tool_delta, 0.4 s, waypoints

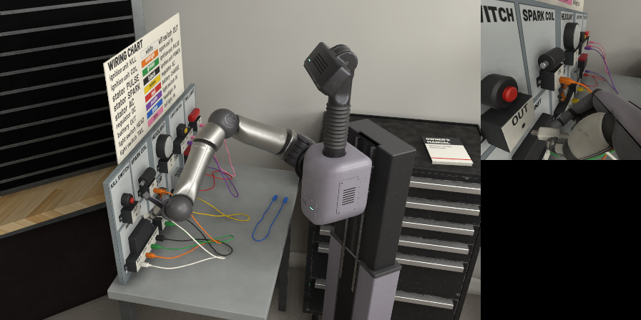R -278 885 1242, -71 67 19, 26 0 97, 3, tips 7 28 104, 14 48 105, 5 38 53, -9 37 47. Base. Camera 1122, 0 49 87, 100 1 0

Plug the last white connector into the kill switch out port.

R501501501500500500498t503506499i501494498m500499502r500499501 B500500500
